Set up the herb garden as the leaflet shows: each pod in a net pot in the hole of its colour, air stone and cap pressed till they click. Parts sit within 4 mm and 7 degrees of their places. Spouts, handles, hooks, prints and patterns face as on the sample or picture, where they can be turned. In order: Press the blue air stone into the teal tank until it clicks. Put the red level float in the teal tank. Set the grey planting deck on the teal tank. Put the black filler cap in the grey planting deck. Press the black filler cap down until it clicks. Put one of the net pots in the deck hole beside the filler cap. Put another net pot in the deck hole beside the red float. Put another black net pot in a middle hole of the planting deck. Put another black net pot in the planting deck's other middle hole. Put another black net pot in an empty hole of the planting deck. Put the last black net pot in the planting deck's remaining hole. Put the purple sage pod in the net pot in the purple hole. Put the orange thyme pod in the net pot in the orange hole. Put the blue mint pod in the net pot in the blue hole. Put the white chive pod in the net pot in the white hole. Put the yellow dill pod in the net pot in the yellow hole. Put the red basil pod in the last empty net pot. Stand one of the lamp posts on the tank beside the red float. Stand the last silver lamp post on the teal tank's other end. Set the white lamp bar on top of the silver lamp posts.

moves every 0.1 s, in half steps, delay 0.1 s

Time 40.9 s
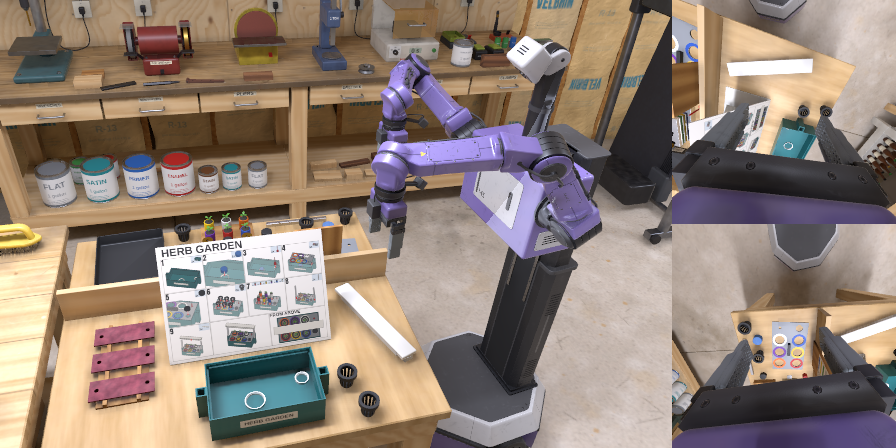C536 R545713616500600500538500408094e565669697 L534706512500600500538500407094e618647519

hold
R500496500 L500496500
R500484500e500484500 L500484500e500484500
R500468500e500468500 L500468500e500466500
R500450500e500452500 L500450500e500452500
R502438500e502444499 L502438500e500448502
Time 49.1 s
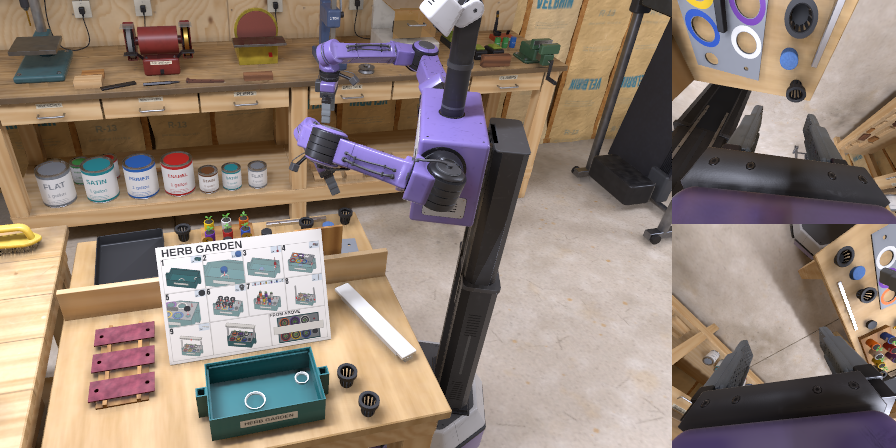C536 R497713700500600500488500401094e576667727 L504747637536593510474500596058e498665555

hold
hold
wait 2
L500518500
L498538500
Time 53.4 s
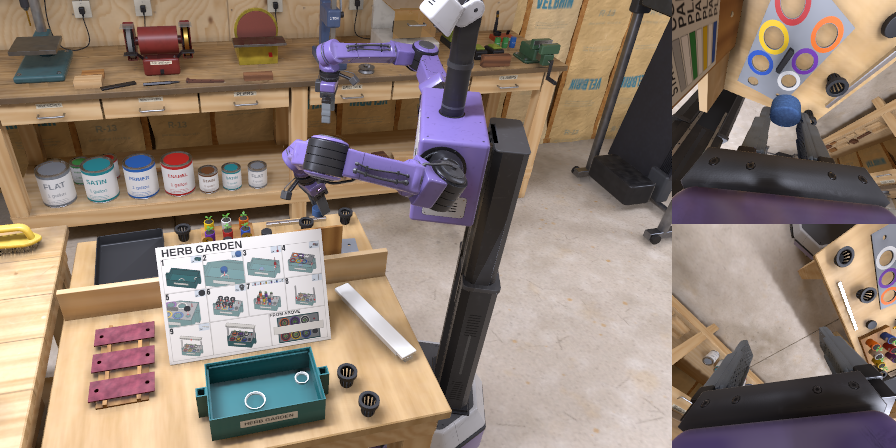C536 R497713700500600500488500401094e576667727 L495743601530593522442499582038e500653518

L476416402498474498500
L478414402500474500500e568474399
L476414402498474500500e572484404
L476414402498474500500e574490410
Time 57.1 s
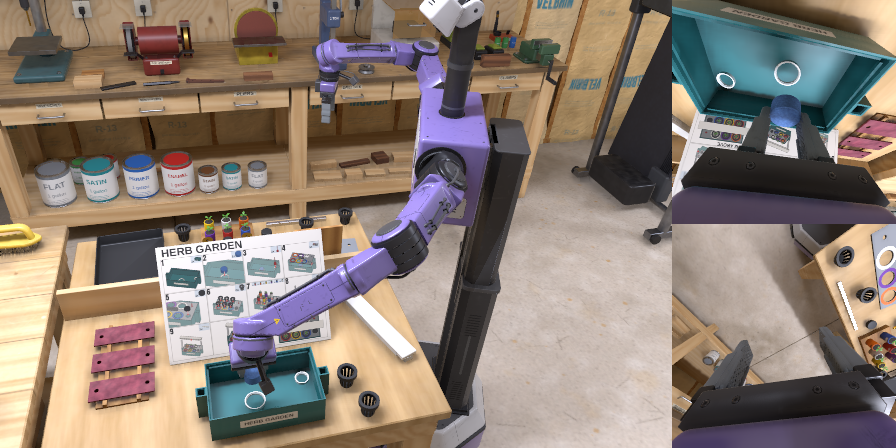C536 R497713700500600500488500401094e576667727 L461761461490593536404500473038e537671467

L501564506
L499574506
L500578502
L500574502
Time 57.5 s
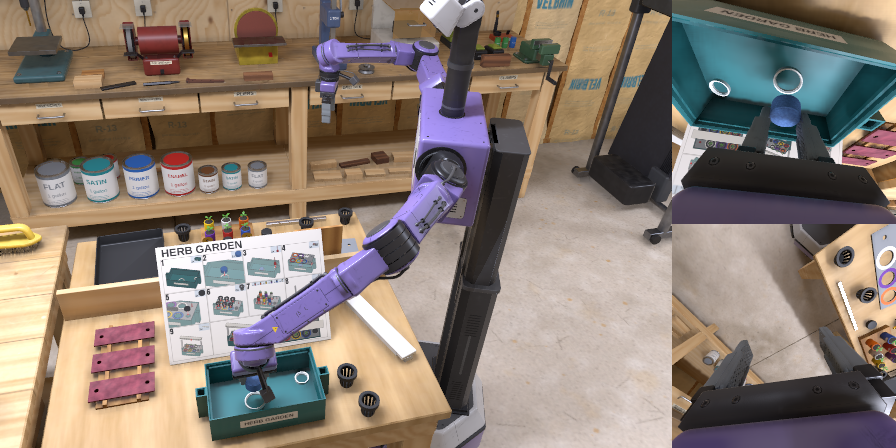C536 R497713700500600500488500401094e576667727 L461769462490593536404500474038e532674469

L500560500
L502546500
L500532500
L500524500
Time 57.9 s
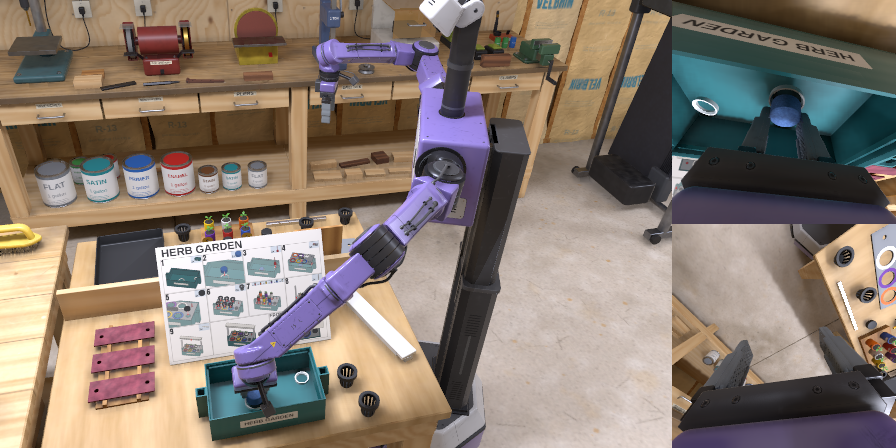C536 R497713700500600500488500401094e576667727 L461782462490593536404500474038e526680472

L500522502
L499526504
hold
hold
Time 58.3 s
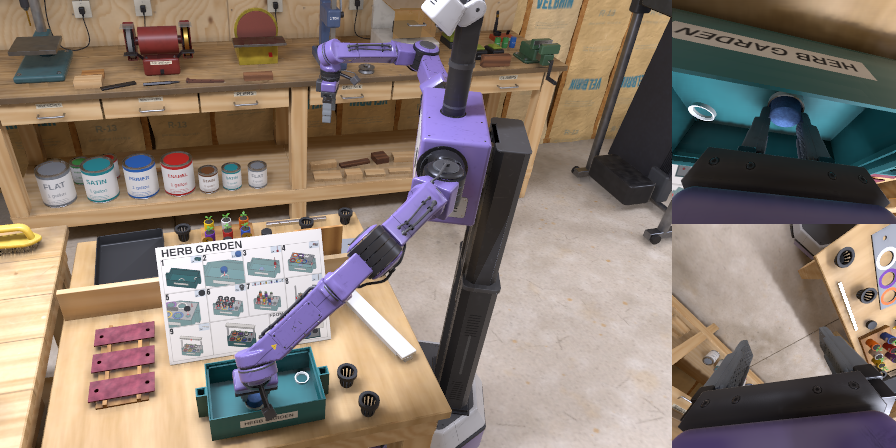C536 R498713701499600500488500401094e576667727 L462784462490593536404500473038e525682474

hold
L499514504
L499502504
L499500504
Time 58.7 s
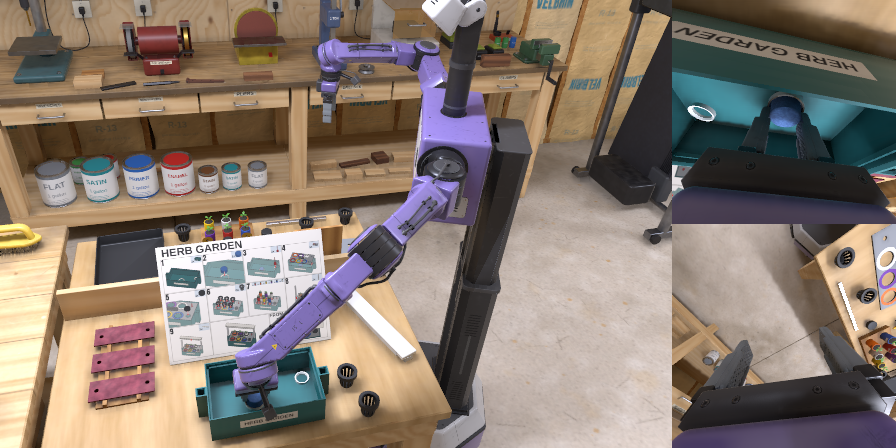C536 R498713701499600500488500401094e576667727 L462784462489593535404499473038e525682474

hold
hold
hold
L499500504
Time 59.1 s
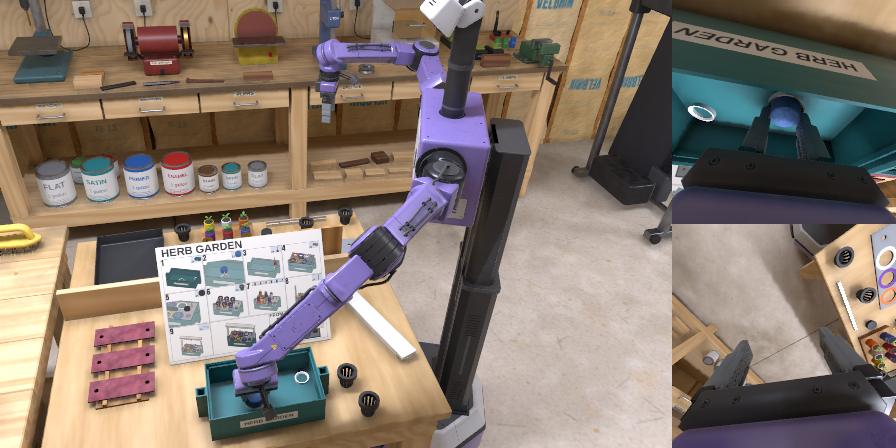C536 R497713700500600500488500401094e576667727 L462784462489593536404499473038e526681473

L500500500500500500500
hold
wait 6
L500500500500500500514
hold
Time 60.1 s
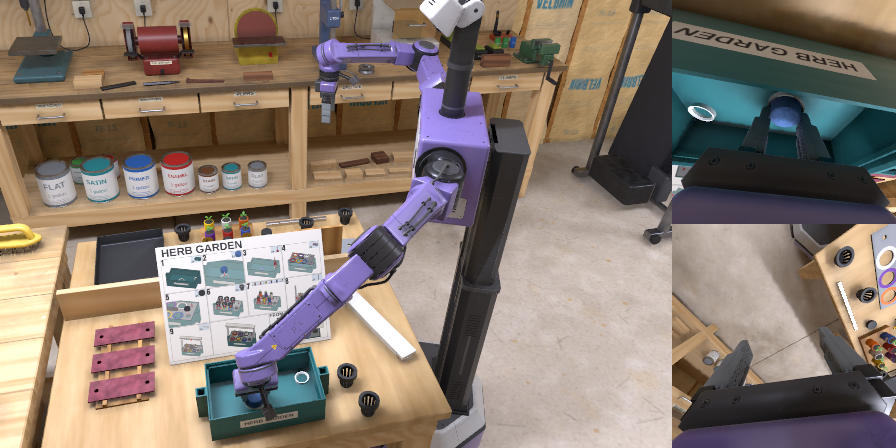C536 R497713700500600500488500401094e576667727 L462784462489593536404499473038e526681473

hold
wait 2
L500484500500500498500
L500460502
L499430504
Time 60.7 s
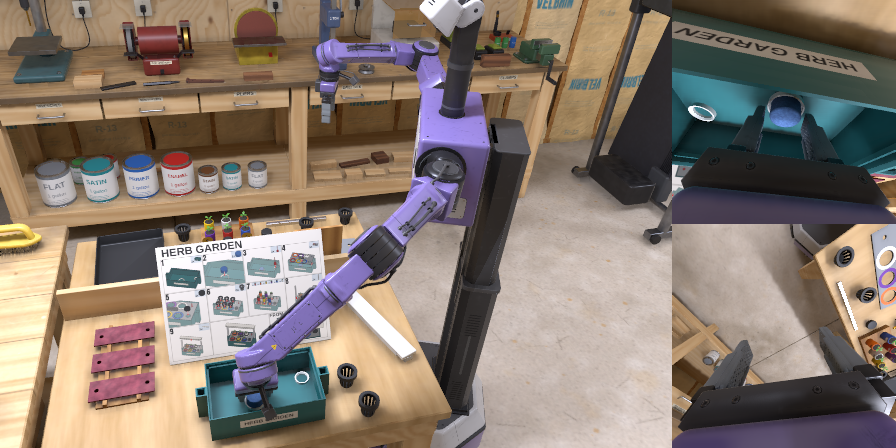C536 R497713700500600500488500401094e576667727 L462783462490593536404500473052e526681473

L501406504
L500394508500496500500
L497392518502492500500
L490398541502478498500
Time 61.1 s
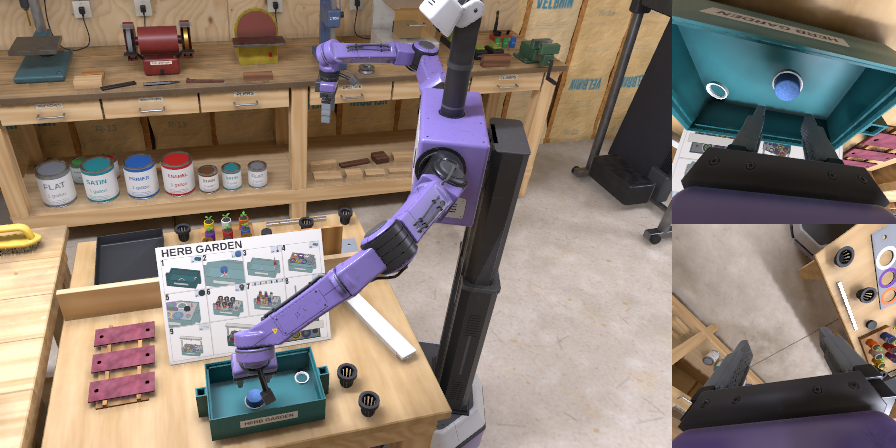C536 R497713700500600500488500401094e576667727 L461768462490593535404500472052e533673468

L480408570502462498482e572498473
L474414593502448498500e574534476
L470418604502444500500
L467416606502442502500e539560487
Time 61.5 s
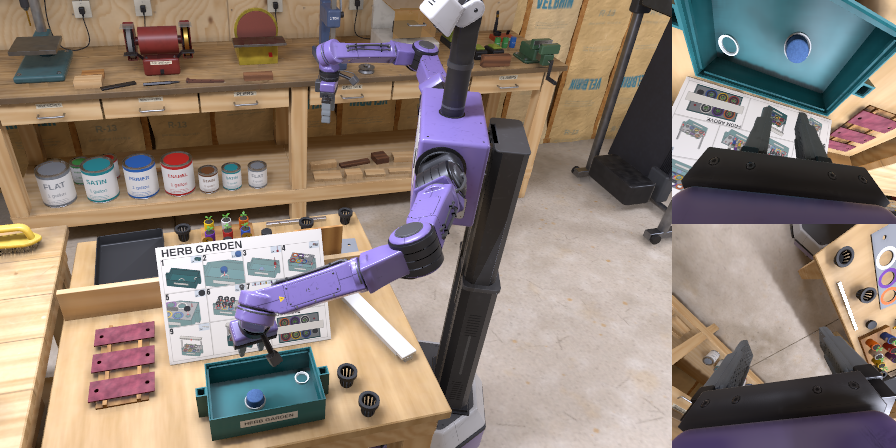C536 R497713700500600500488500401094e576667727 L459753470484593534409500458034e546672463

L466416603500440502500e513524496
L468416600502440500500e494480499
L470418600502440500500e477450506
L472418601502440500500e465426514
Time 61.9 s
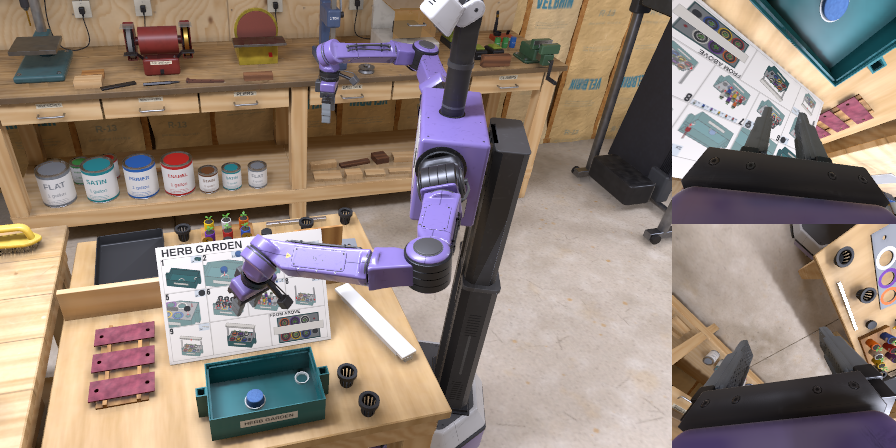C536 R497713700500600500488500401094e576667727 L453739489473593526430500429034e550677462

L472420603502440500500e455406524
L472418601502440502500
L472418601502442502500
L472420601502440502500
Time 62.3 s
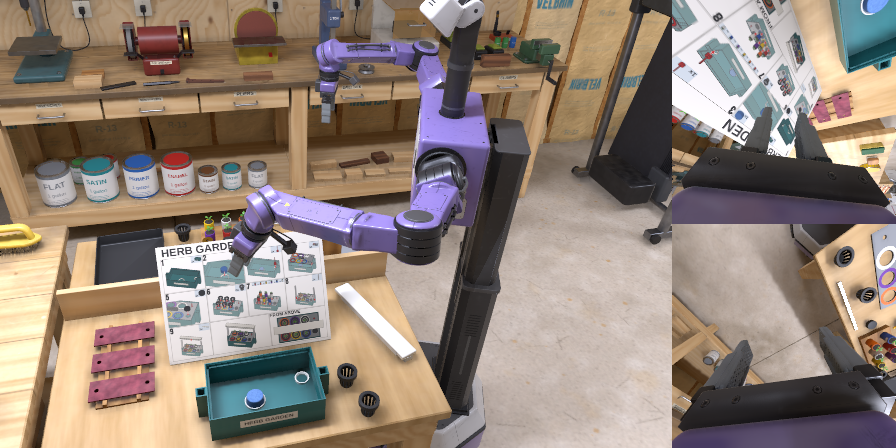C536 R497713700500600500488500401094e576667727 L448722509464592513465499406034e543661466

L474422603502438500500
L479436608502432502500e440384611
L486454613502424502500e440394631
L498492616502418502500
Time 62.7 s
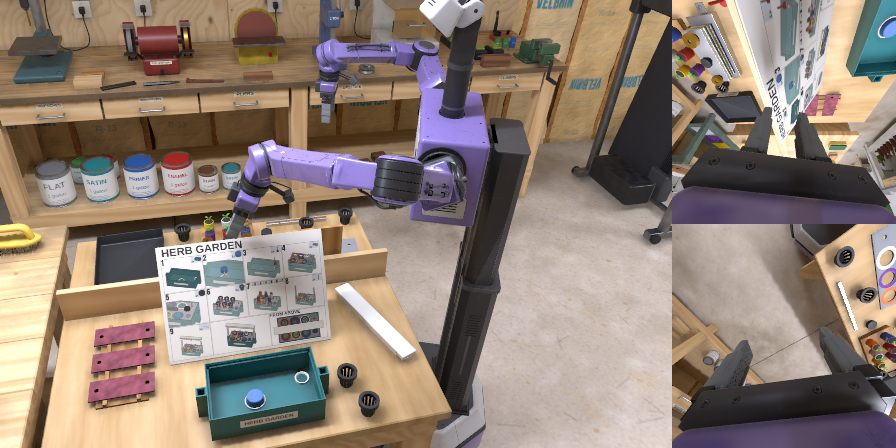C536 R497713700500600500488500401094e576667727 L443708527461592498503499400034e532639482

L509528612502416502500
L522568596500420502500
L530592579500426502500
L535606564500434502500
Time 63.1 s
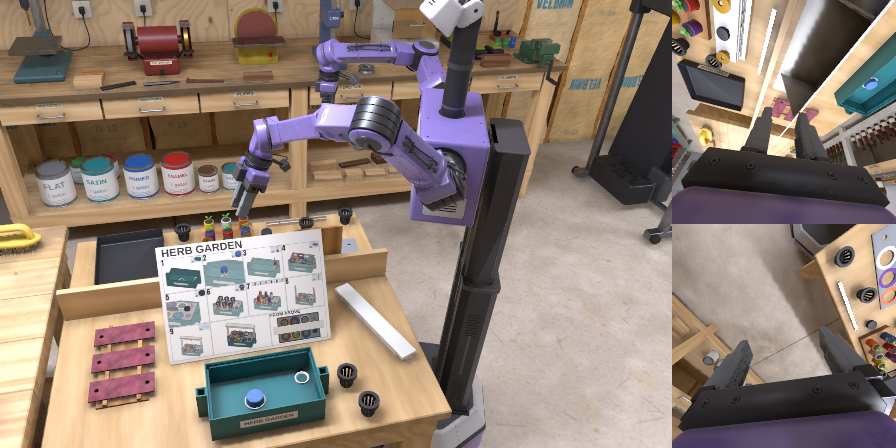C536 R497713701500600500488500401094e576667727 L444711547466592479551500414034e521625510

L538614556500438502500
L539616552500440502500e457540616
L540616555500442502500e457554606
L539614552500444502500e461564594
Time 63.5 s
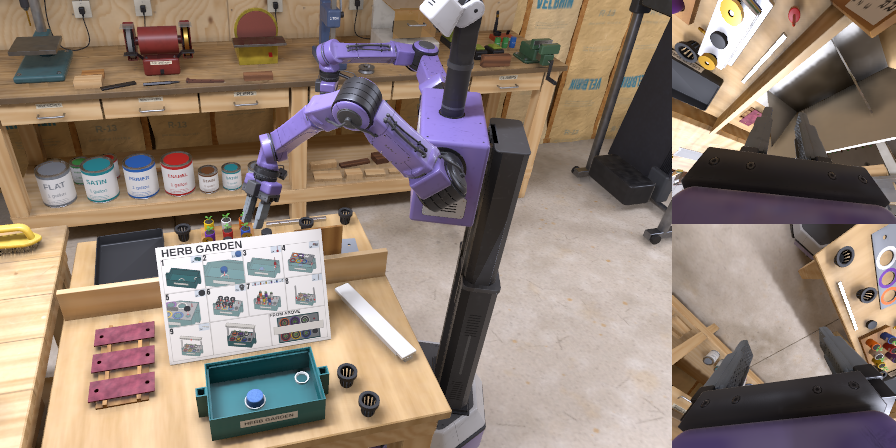C536 R497713700500600500488500401094e576667727 L450731558476591466581499441034e513628534

L537614550500448502500e465572587
L529600538500460502500
L518580524502476500500
L508552510502488500500
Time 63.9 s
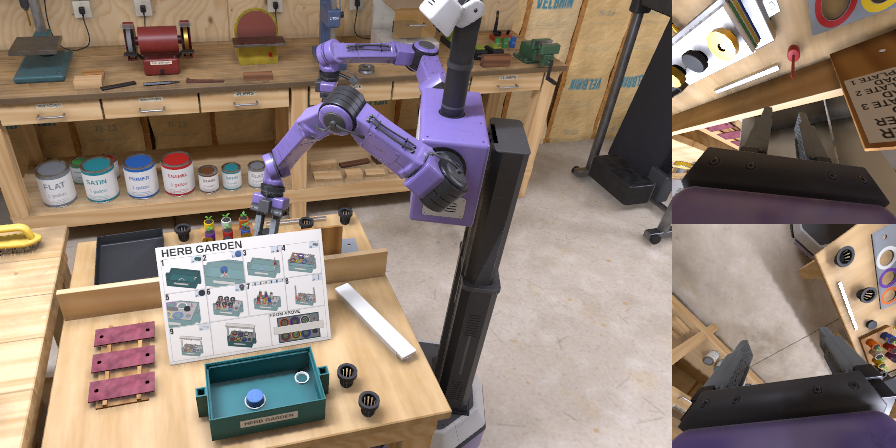C536 R497713701500600500488500401094e576667727 L457751567487590459595500470034e506640550

L504528503
hold
hold
hold
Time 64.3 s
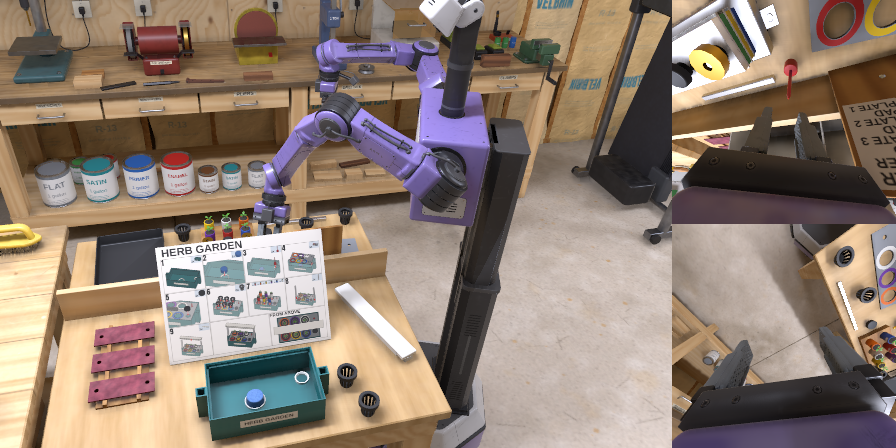C536 R497713700500600500488500401094e576667727 L458758568489591459597500475034e505645554

L502514502
L506532503
L506548501e488534512
L504554501e488538512
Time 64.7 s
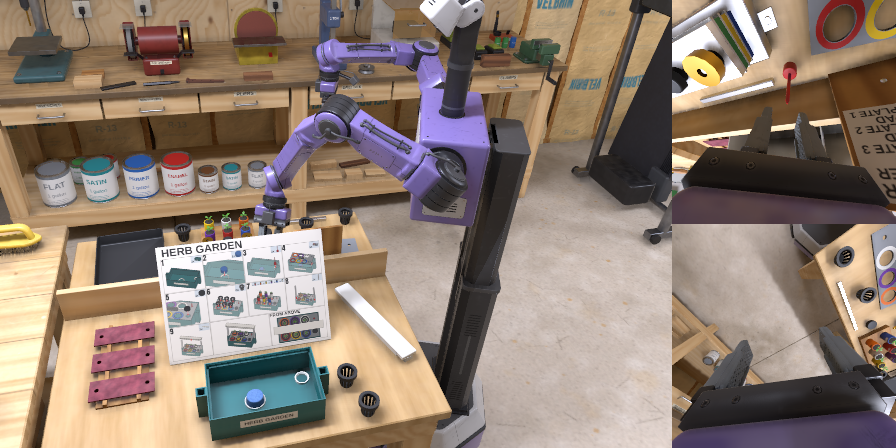C536 R497713700500600500488500401094e576667727 L458762568489591459597500475034e504646554

L502548500e488536508
L502536500e493526507
L500520500
hold
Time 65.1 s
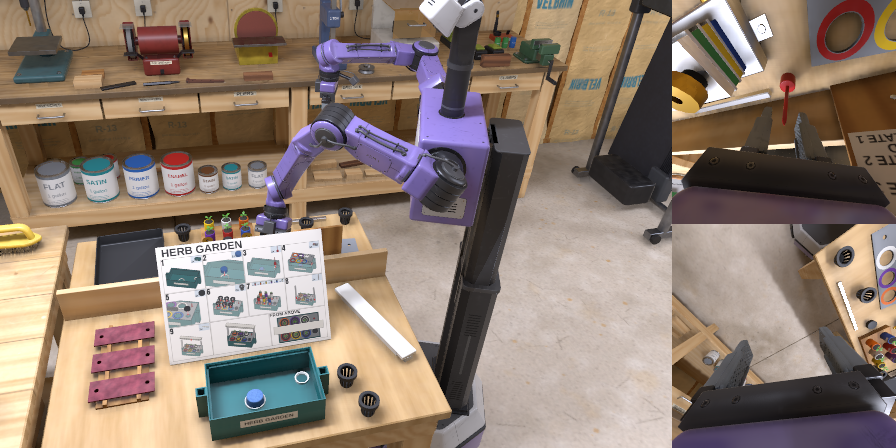C536 R497713700500600500488500401094e576667727 L459769568489591459597500475034e502653556

hold
hold
L500498500500500500466
hold
hold
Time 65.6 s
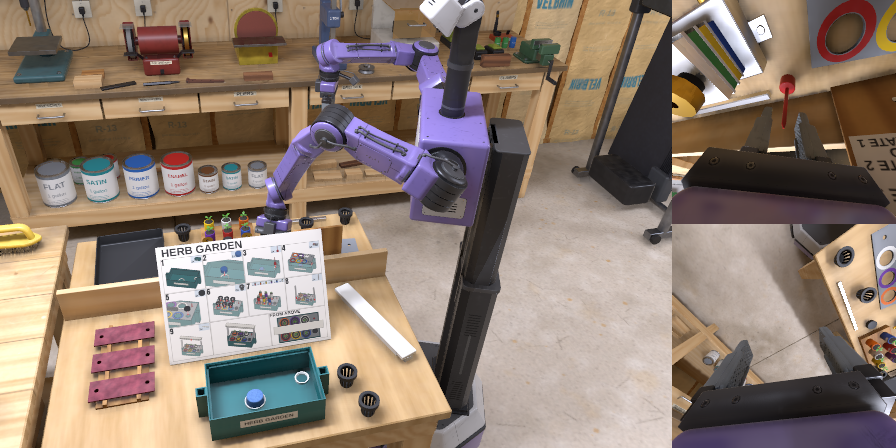C536 R497713700500600500488500401094e576667727 L459770568489591459597500475034e502653556

hold
L500496500
L500476500
L498450500
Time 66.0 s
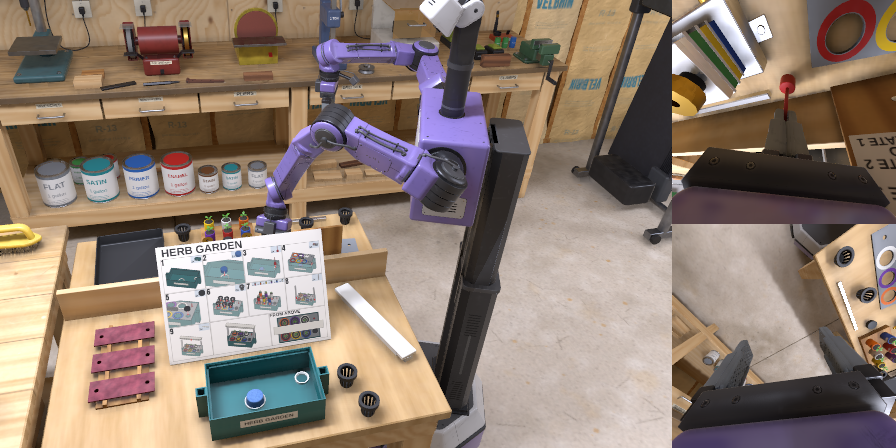C536 R497713700500600500488500401094e576667727 L459770569489591459597500475005e502653556

L493416497500498500500e517444477
L485392493500496500500e521434467
L477378492500492500500e523434464
L472374488498490500500e525442466
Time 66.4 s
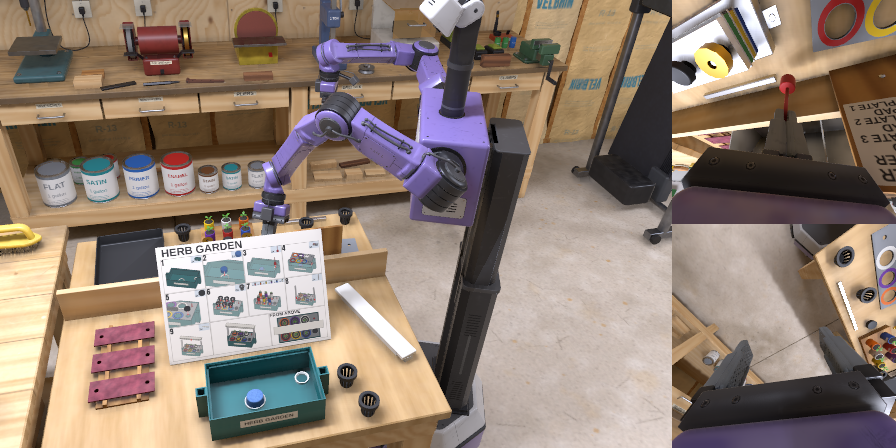C536 R497713701500600500488500401094e576667727 L457754568489591460597501476005e505644553

L469372490498488500500e525448468
L469372490498488500500e524454472
L469372490500490498500
L470374486500490498500
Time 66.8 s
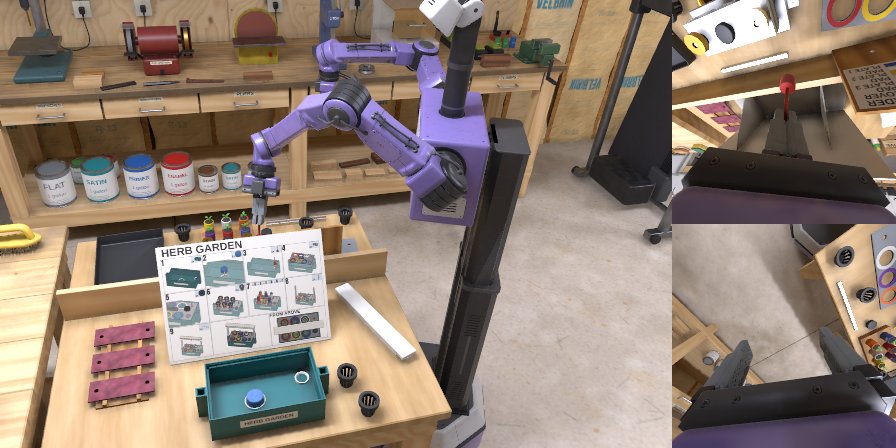C536 R497713700500600500488500401094e576667727 L452732566492591458599501483005e509634547

L472374476500488500500e525468478
L477378463498486500500e525468474
L487388442498486500500e528466463
L497400420500486500500e531462453
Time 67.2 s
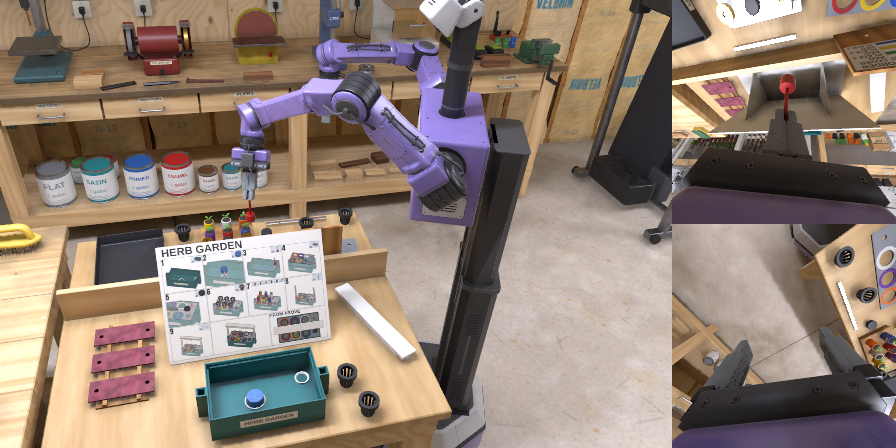C536 R497713701500600500488500401094e576667727 L447709562495591458599500490005e514628543

L511424398500486500500e536462440
L524448385500486500500e540464430
L532472376498488500500e541468424
L539490373498488500500e541474422
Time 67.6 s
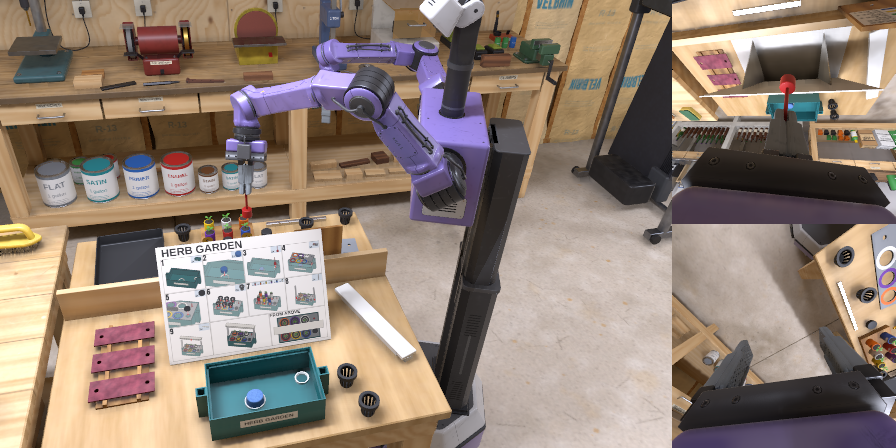C536 R497713700500600500488500401094e576667727 L448697547498591458600501497005e520621533

L543504374498488500500e541480422
L546514377500488498500e543486423
L550526379500488498500e541492426
L553536384500488500500e540498430
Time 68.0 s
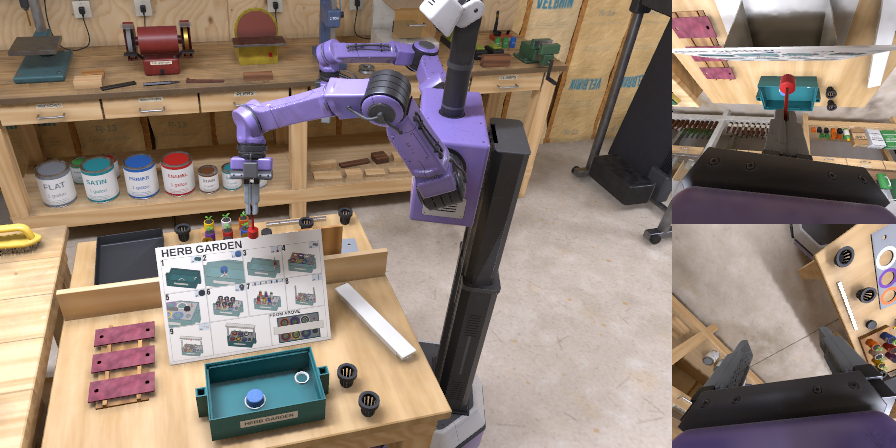C536 R497713700500600500488500401094e576667727 L457697521502591458600500506005e528617518

L556550391498488500500e537504434
L558562399498490500500e532508439
L561574408498490500500e527512444
L561582416500490500500e519508463
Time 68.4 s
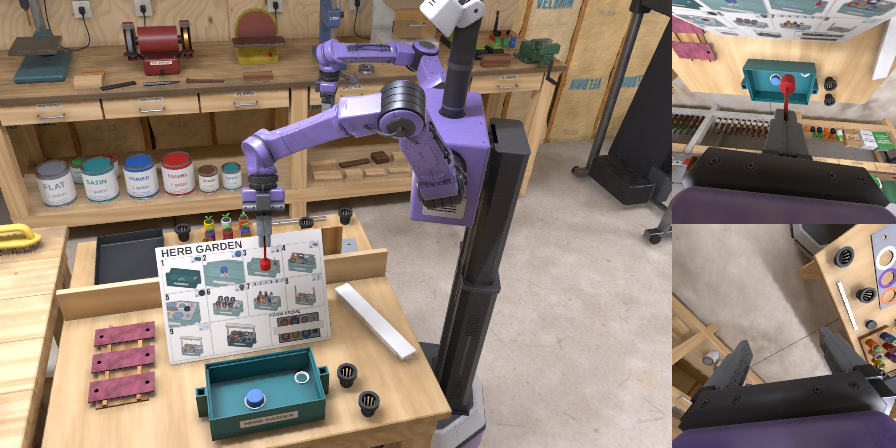C536 R497713700500600500488500401094e576667727 L465704504505591458599500512005e535617506

L561588424500488500500e507498495
L562592431500488500500e491492525
L562594433498490500500e478492543
L562594434500490500500e462498550
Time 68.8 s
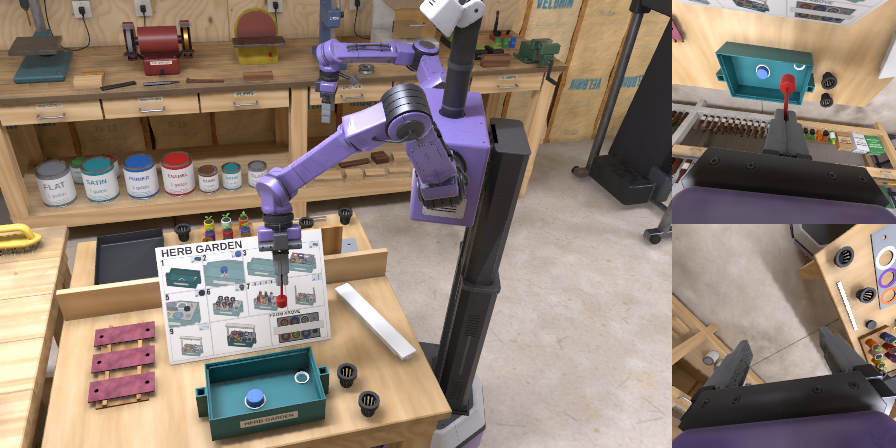C536 R497713700500600500488500401094e576667727 L478722488508591459598500520005e537617503

L559594436500490500500e454510540
L552590441500492500500e450524517
L537580458500494500500e455530501
L521564476e462530497
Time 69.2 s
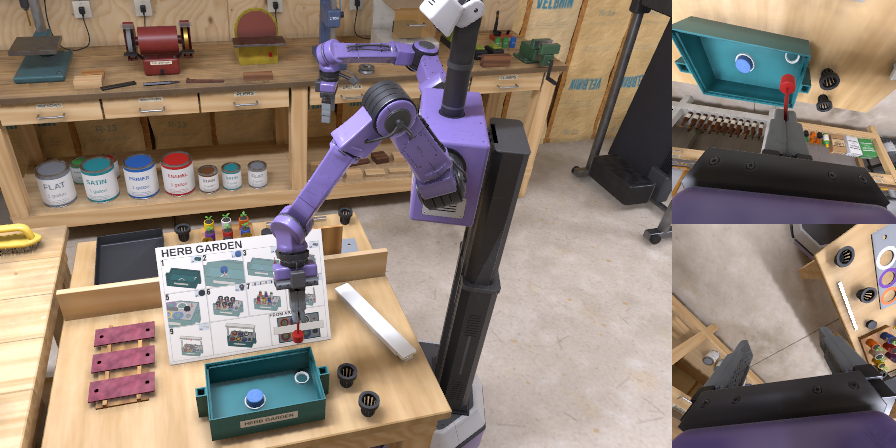C536 R497713701500600500488500401094e576667727 L488739477511591459597500525005e529619509

L510540492e474520499
Le488510500
hold
hold
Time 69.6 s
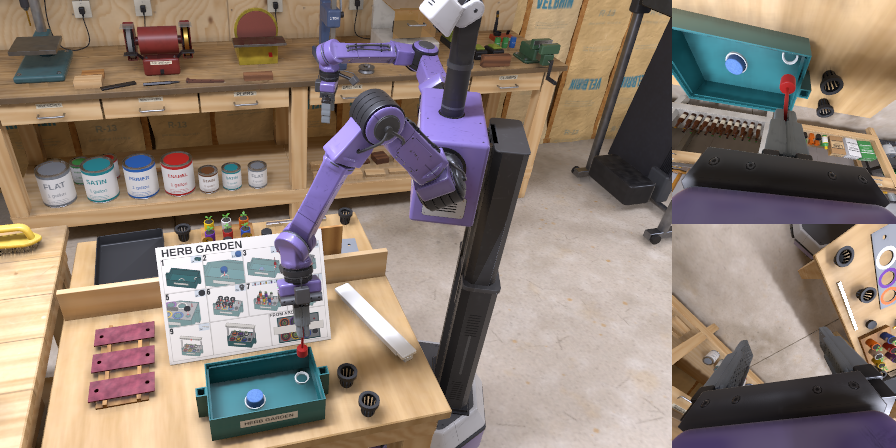C536 R497713700500600500488500401094e576667727 L490746475511591459597500526005e524623509

L500500500
hold
hold
L500524500
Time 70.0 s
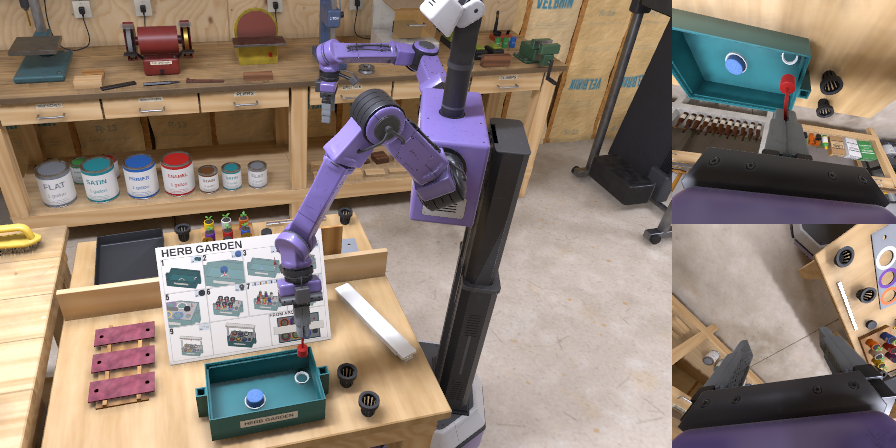C536 R497713700500600500488500401094e576667727 L490746475511591459597500526005e524623509

L500550500
L500572498e446548506
L498580498e444556507
L500580500e446558508
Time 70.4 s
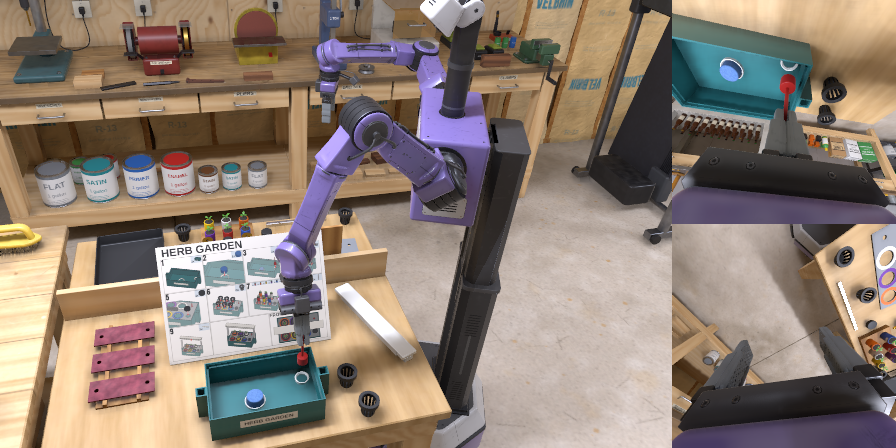C536 R497713701500600500488500401094e576667727 L490755475512591459596500526005e518628510

L500574500e451556511
L500558502e464546509
L502542502e474534507
hold
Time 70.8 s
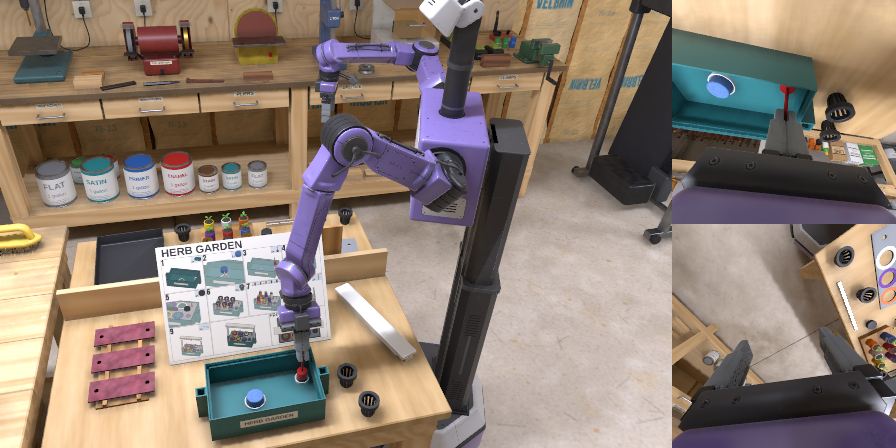C536 R497713700500600500488500401094e576667727 L490767475511591459597500526005e509638511

L500508500
hold
hold
hold
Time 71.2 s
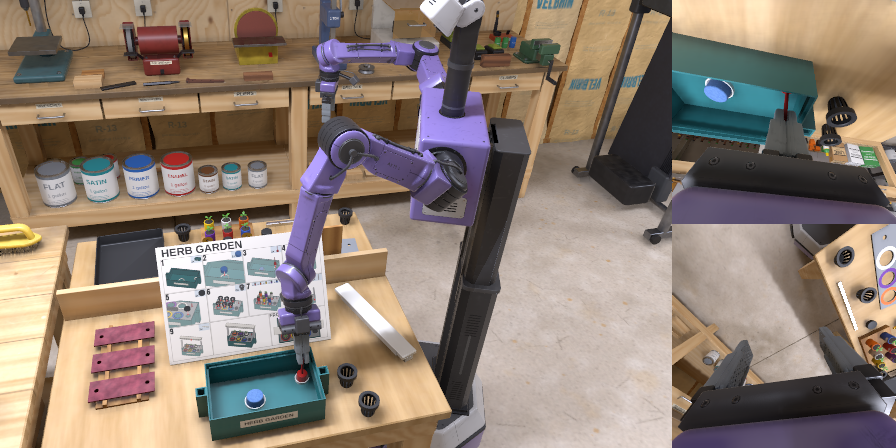C536 R497713700500600500488500401094e576667727 L490769475511591459597500526005e507640512

L500502500500500500519
hold
hold
hold
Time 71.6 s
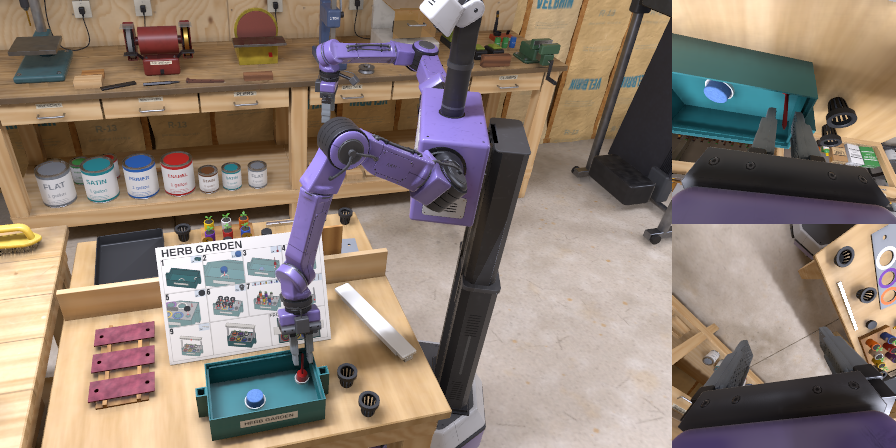C536 R497713700500600500488500401094e576667727 L490769475511591459597500526024e507640512

L502494498
L500474498
L500448500
L495418507500504500500e553436488
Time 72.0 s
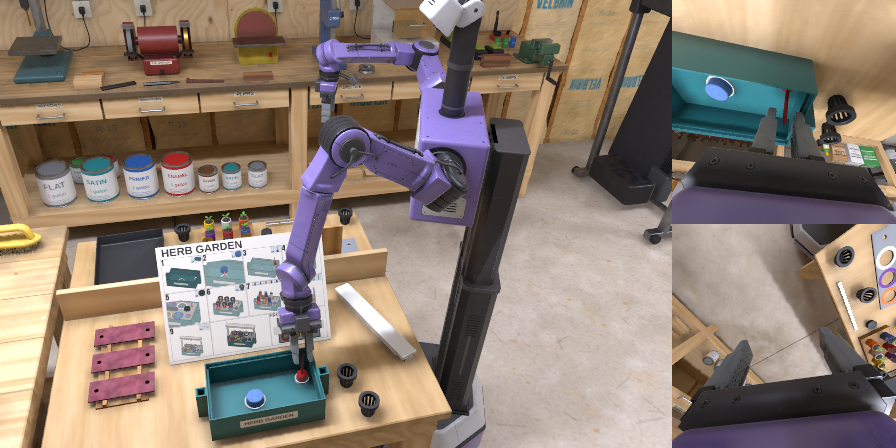C536 R497713700500600500488500401094e576667727 L490767475511591459597500526024e508639512

L488400518502508500500e570424485
L477390534504518501500e582422487
L468388551508526502513e585428490
L460388561508532502500e588438488
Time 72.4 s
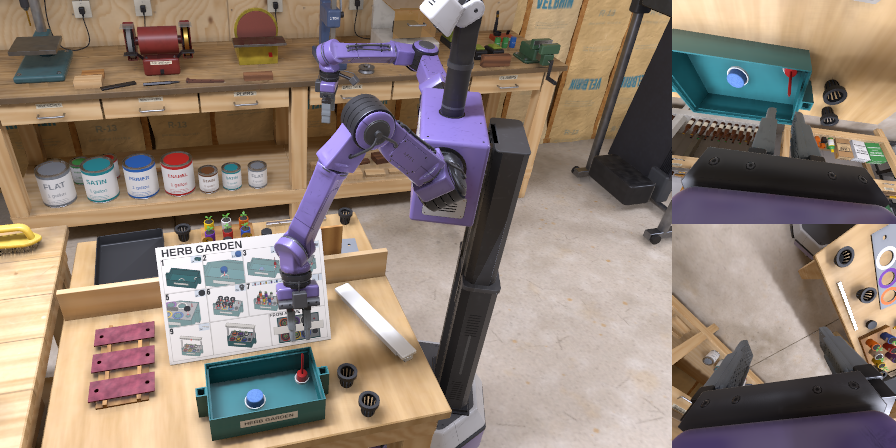C536 R497713700500600500488500401094e576667727 L487749479507591460598500519024e519626510

L457390567510536500500
L458392571510536500500
L459396578511538498500e570470487
L463404589511538498500e557478489
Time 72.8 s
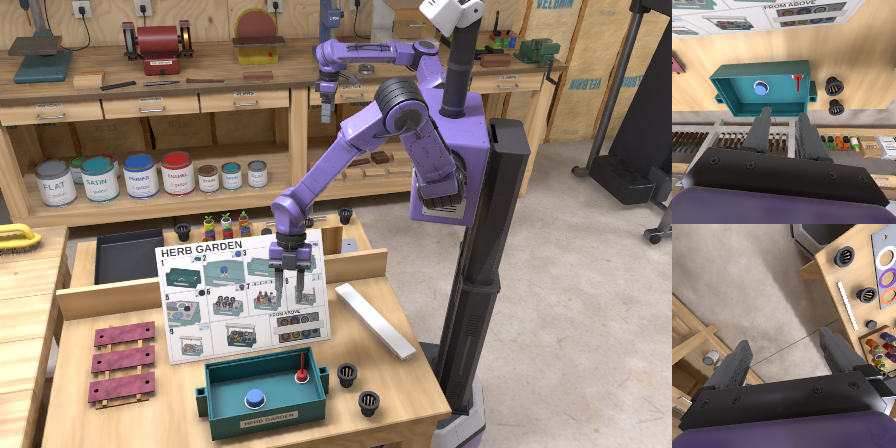C536 R497713700500600500488500401094e576667727 L480730491499594465600501498037e535616508

L468416602511540498500e543484490
L476432614511540498500e529488497
L482446623511540496500e513492505
L489464632511540496500e500496512
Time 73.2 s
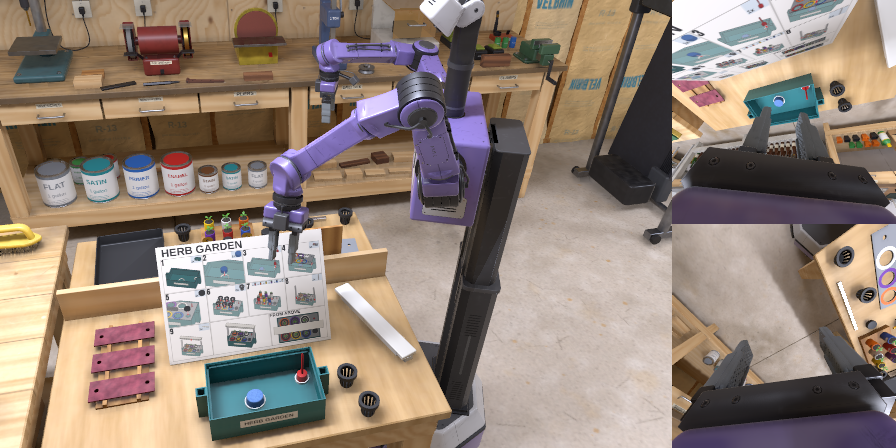C536 R497713700500600500488500401094e576667727 L474715509492596472596500473037e543613507

L496478638509540496500e488498518
L502490639509538496500e479500524
L506496640509536496500e472502529
L508502640509536494500e465504534
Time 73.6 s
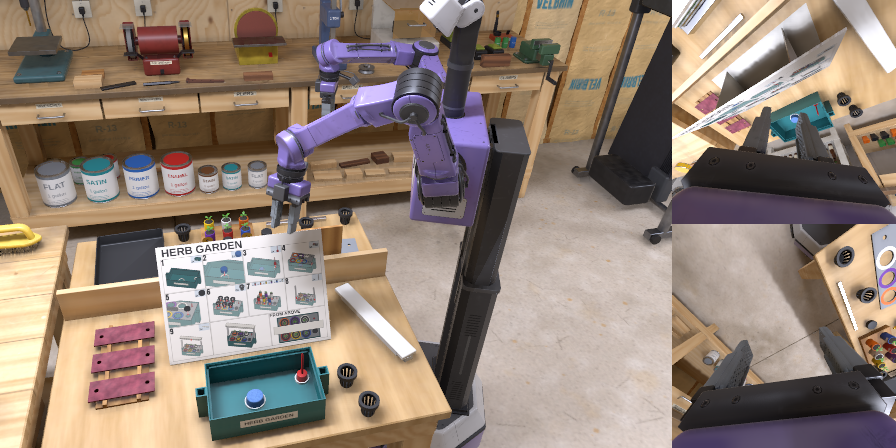C536 R497713700500600500488500401094e576667727 L474711533488597479587500451037e542612510

L510506640509536494500e460506537
L512514639509538494500e454510540
L515524635509538494500e451514543
L522540630510540492500e446520549
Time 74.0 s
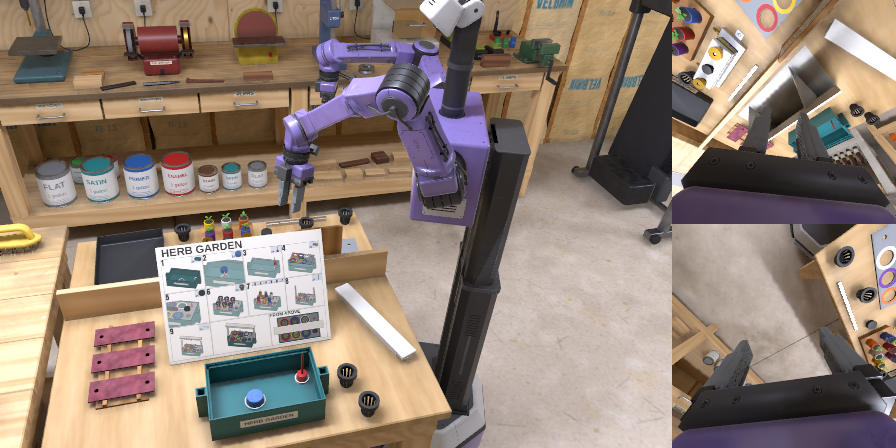C536 R497713700500600500488500401094e576667727 L475712557488598486574500433037e536613517

L529556624510540492500e441526552
L535572613510540490500e439532553
L539586601508540489500e438540555
L544598588508540491500e438546557
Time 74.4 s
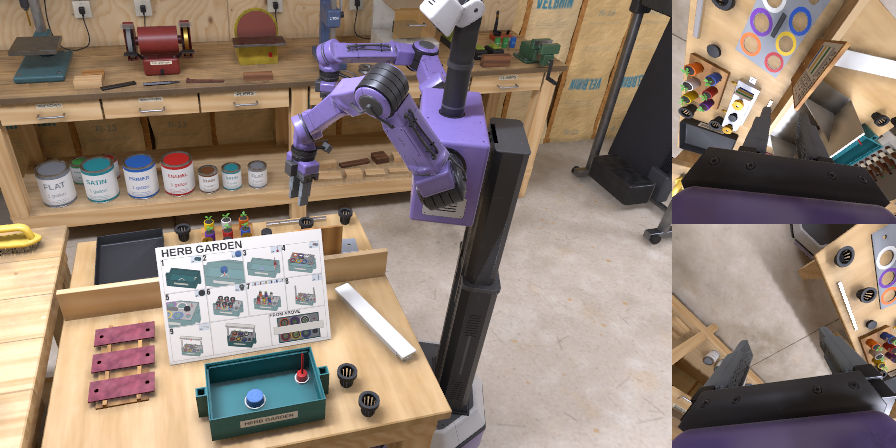C536 R497713700500600500488500401094e576667727 L480720576490599492558499419037e526616526

L546608576508538491500e440552558
L550612567506536491500e443556562
L549614560506536491500e447562565
L548614558506534491500e452568568
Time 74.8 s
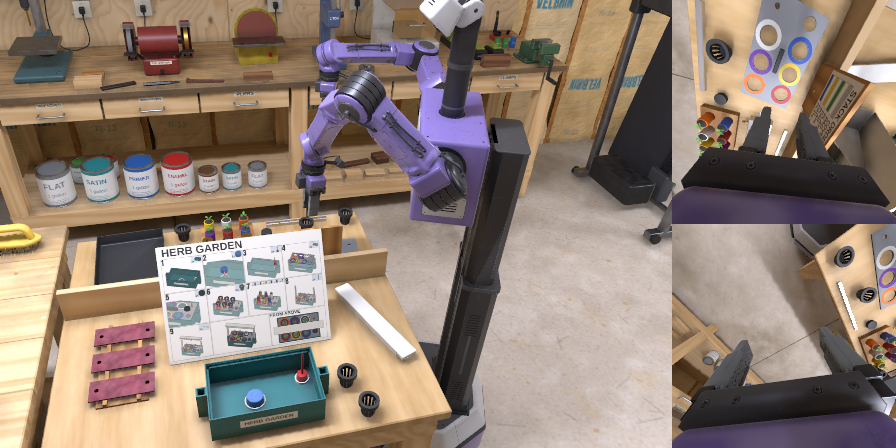C536 R497713700500600500488500401094e576667727 L487738590495600497538499407037e516625537

L543610553503530493500e457572567
L532594537503522494500
L520572522
L509544508502506498500
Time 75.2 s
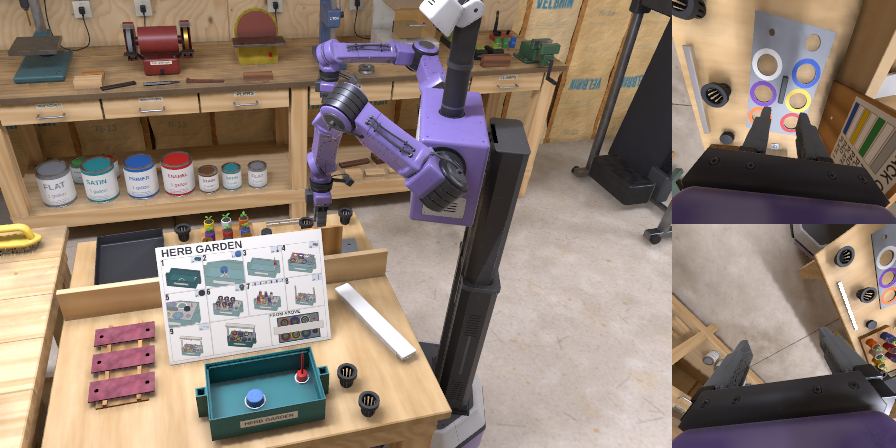C536 R497713701500600500488500401094e576667727 L495759600500600499519499402037e508637549

L504522503
hold
hold
hold
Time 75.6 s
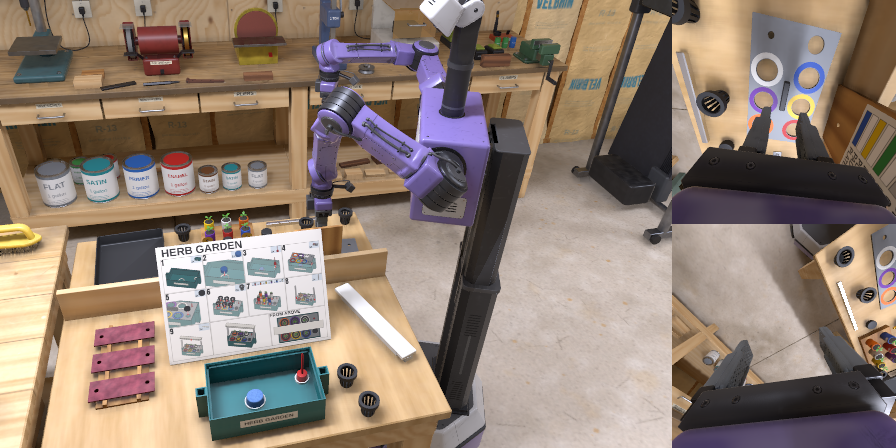C536 R497713700500600500488500401094e576667727 L496763601500600500517500401037e506641552

L502524500
L502546500
L504570501
L502578500e487552534
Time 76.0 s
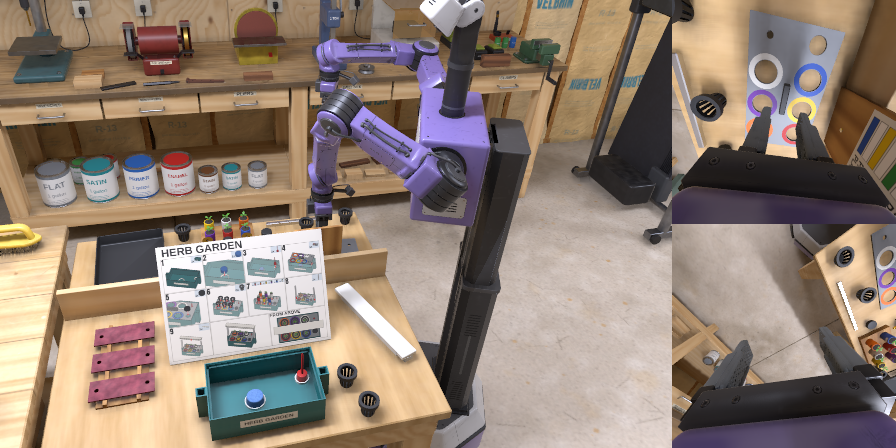C536 R497713700500600500488500401094e576667727 L496768601500600500517500401037e506643554

L502580500
L500576500
L500562500
L500548500e491542513
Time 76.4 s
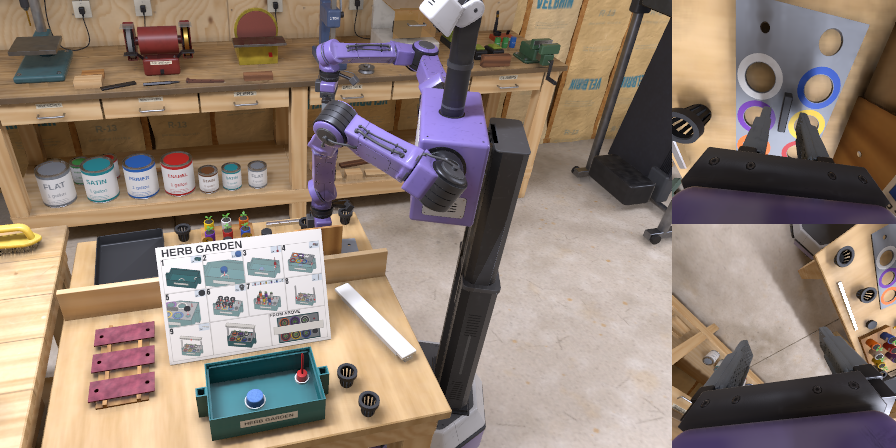C536 R497713700500600500488500401094e576667727 L496781601500600500517500401037e504653560

L500526500e492526500
L500512500
hold
hold
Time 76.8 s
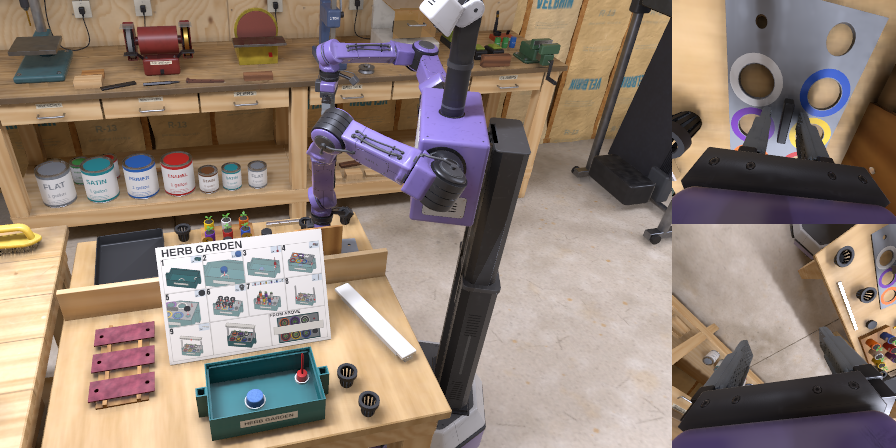C536 R497713700500600500488500401094e576667727 L496787601500600500517500401037e502658561

hold
L500500498500500500470
hold
hold
L500500500
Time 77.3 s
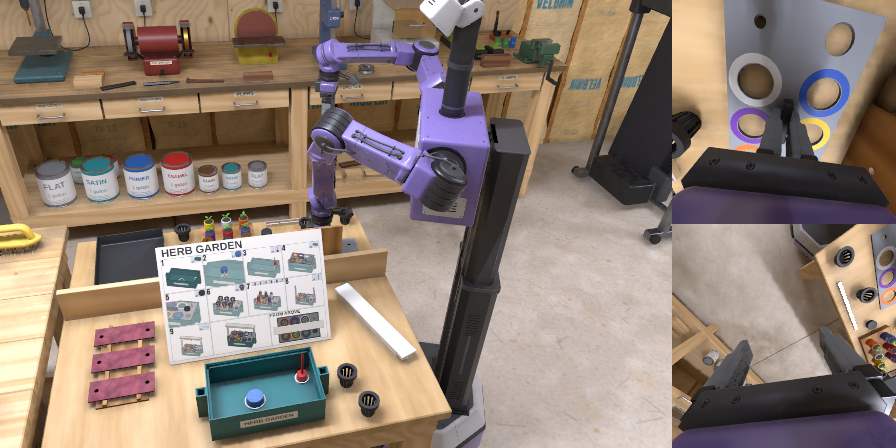C536 R497713700500600500488500401094e576667727 L496787601500600500517500401012e502658561

L500486500
L500462500
L500428500
L500400500e512428458
